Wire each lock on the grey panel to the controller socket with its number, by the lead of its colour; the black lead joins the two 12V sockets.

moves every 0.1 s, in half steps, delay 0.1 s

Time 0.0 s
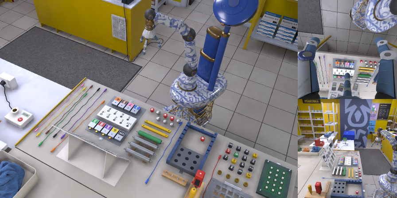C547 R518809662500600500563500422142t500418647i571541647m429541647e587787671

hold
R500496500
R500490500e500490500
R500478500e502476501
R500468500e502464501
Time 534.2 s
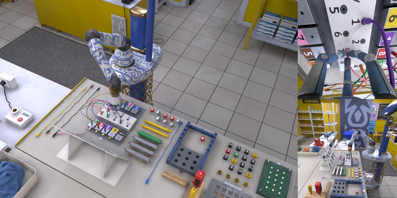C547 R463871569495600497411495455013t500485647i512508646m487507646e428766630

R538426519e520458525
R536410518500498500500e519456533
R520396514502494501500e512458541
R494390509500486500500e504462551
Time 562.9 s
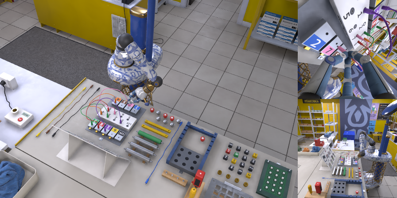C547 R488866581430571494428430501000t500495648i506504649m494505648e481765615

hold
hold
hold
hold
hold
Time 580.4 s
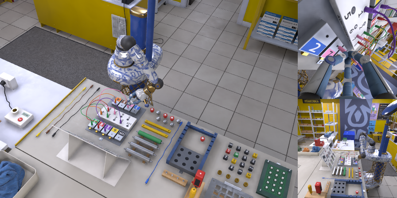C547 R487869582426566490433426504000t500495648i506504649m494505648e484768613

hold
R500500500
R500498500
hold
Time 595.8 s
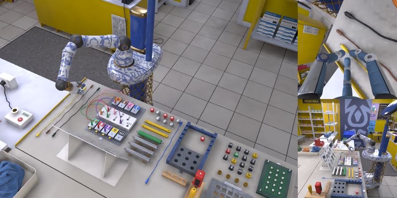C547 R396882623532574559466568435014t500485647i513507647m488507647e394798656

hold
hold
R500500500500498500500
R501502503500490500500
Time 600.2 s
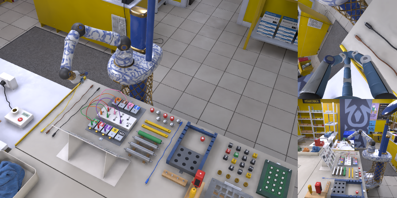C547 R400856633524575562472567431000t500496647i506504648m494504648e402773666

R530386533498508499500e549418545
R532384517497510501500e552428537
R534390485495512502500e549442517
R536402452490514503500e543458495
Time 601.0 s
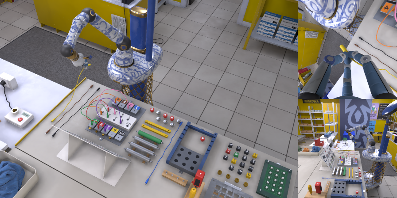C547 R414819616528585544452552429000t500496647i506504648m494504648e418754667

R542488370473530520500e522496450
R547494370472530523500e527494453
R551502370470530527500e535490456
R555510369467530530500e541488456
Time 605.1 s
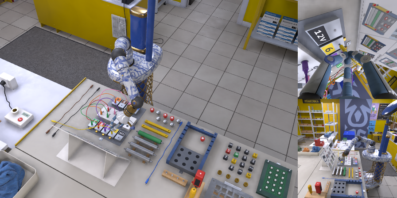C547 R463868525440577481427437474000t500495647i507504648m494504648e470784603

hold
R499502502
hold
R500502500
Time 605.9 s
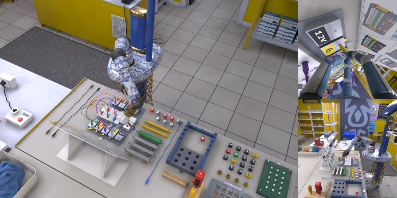C547 R463869525440577481427437474000t500496647i506504648m494504648e470784603

R500504500
R500500500
R500498500
hold
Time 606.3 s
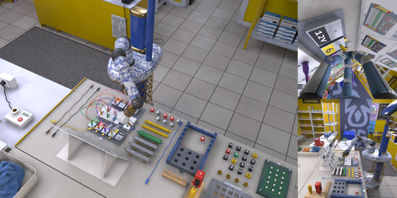C547 R463869525440577481427437474000t500496647i506505648m494505648e470784603

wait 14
R500502500
hold
R500504500
hold
R500506500
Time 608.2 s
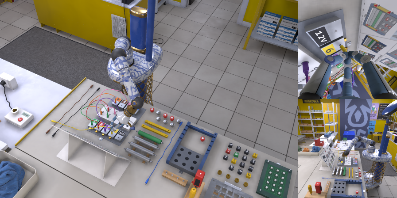C547 R463869525440577481427437474000t500496647i506505648m494505648e470784603

R500506500m517489488
R500500500i484489489
hold
hold
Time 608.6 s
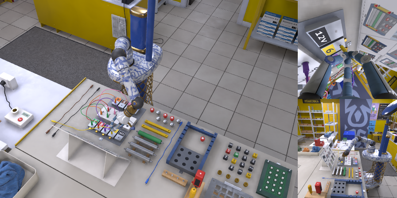C547 R463869525440577481427437474000t500497647i506505648m494504648e470784603

Rt500512493
hold
Ri484489489
hold
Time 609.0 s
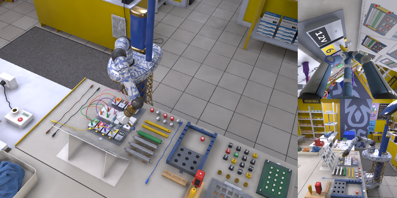C547 R463869525440577481427437474000t500496647i506505648m494505648e470784603

hold
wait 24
R498498499
R496494499498502499500
R498490499
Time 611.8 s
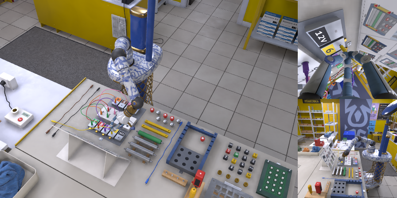C547 R463869525440577481427437475000t500496647i506505648m494505648e470784603

R500490500
R500492500
hold
hold
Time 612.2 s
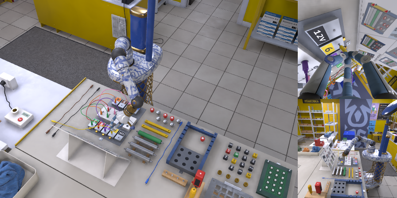C547 R463867525440577481427437475000t500496647i506505648m494505648e470783604

hold
hold
hold
hold
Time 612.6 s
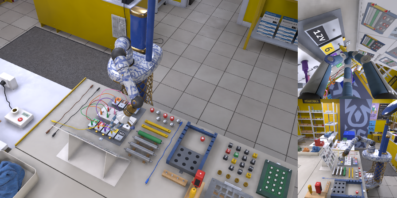C547 R463867525440577481427437475000t500496647i506505648m494504648e470783604

hold
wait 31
R501500503496500500500
R502500505492500499500
R502500505493500497500
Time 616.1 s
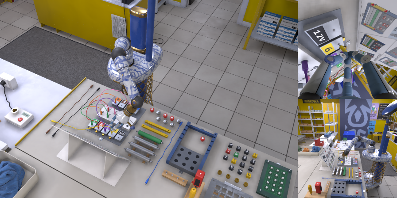C547 R463867525440577480427436476000t500496647i506505648m494504648e470783604

R501502503
R500502500498500499500
R502502501
R502502501
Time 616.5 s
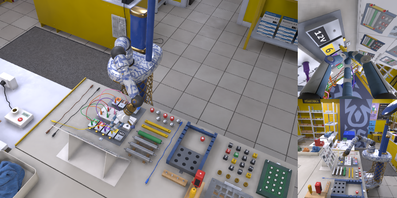C547 R463868525441577477426436478000t500496647i506505648m494504648e469781605

R500502500
R498502499
R499502502
R499502502
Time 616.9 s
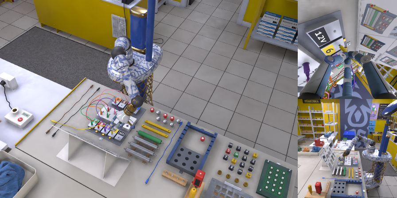C547 R463868525441577477426436478000t500496647i506505648m494504648e469781605

hold
R500502500
hold
hold
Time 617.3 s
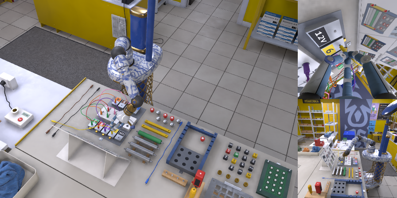C547 R463869525441577477426436478000t500496647i506505648m494504648e469781605

R500502500
hold
R500502500
R500504500
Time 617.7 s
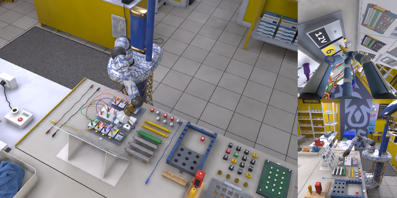C547 R464869525441577477426436478000t500496647i506505648m494505648e469781604

hold
R500500500
hold
hold
hold
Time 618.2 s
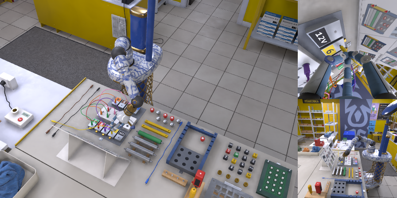C547 R464869525441577477426436478000t500496647i506505648m494505648e469781604

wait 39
R500502500
R500504500
hold
R500506500m516490489
Rm517490489
R500506500
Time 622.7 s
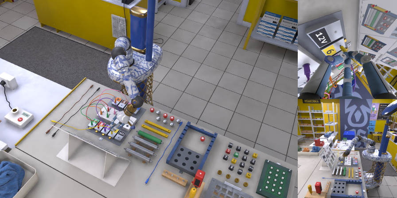C547 R464869525440577477426436478000t500497647i506505648m494505648e470782604

R500500500t500507496i489492493m511492493
Rt500506497i491492494m510493494
Rt500507497i490492494m511492494
Rt500509496i489492493m512492493
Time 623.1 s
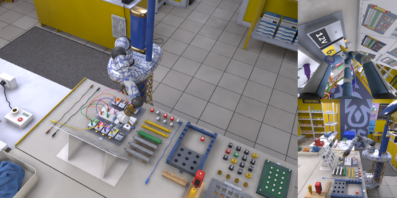C547 R464869525440577477426436478000t500496647i506505648m494505648e470782604

Rt500510495i488491492m513491492
Rt500510494i486490491m514490491
Rt500511494m515490490
Rt500512493i484489489m516489489
Rm517489488
hold
Rt500512493
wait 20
R498498499
R498494499503500499500
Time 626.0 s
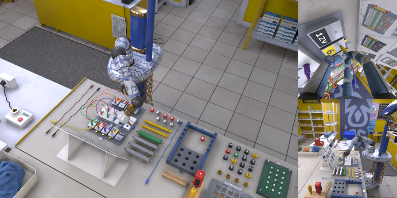C547 R464869525441577477426436478000t500496647i506506648m494505648e470782604

R498490499
R500488500
hold
hold
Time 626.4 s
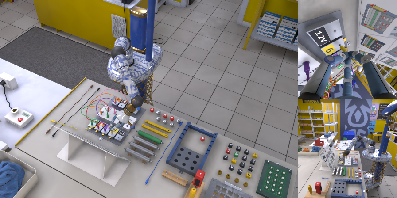C547 R464867525441578478426437478000t500496647i506505648m494505648e469781605

hold
hold
hold
hold
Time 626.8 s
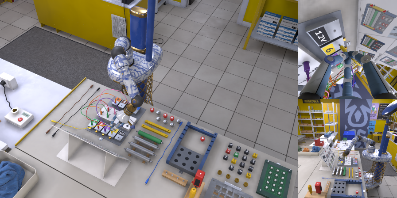C547 R464867525441578478426437478000t500496647i506505648m494505648e469781605

hold
hold
hold
hold
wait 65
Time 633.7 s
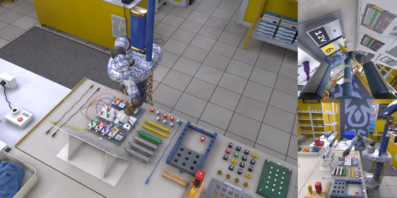C547 R464867525441578478426437478000t500496647i506505648m494505648e469781605

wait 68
R497502501
hold
R500502500
R500502500
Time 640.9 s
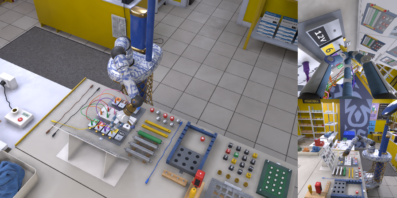C547 R463868525441577478426437478000t500496647i506505648m494505648e469781605

R500502500
R500502500
R500502500
R500502500
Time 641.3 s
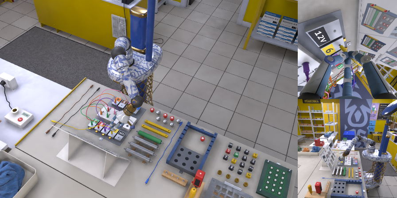C547 R463868525441577478426437478000t500496647i506505648m494505648e469781604

R499502502
R500502500
R500502500
R500504500
